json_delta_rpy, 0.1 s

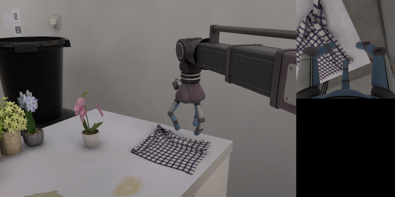R 757 70 1019, 4 -4 -100, -28 -96 3, 61, tips 0 -39 147, 33 19 147, -34 19 147. Camera -77 369 1367, 94 -18 -28, -19 -98 0

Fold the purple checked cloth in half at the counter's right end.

{"arm": {"position": {"x": 0.0, "y": -0.1, "z": 0.5}, "rotation": {"roll": -0.1, "pitch": -0.1, "yaw": 0.0}, "grip": 0.44}}
